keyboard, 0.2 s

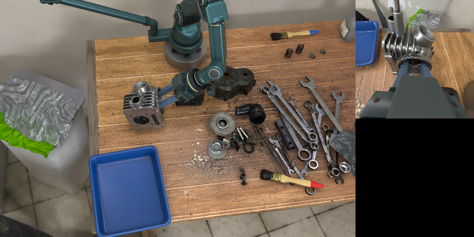R -27 1085 681, -71 70 -1, 0 1 100, 30. Camera 1165, 3 87 50, 100 -3 0

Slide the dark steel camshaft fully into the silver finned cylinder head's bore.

> d2 z9
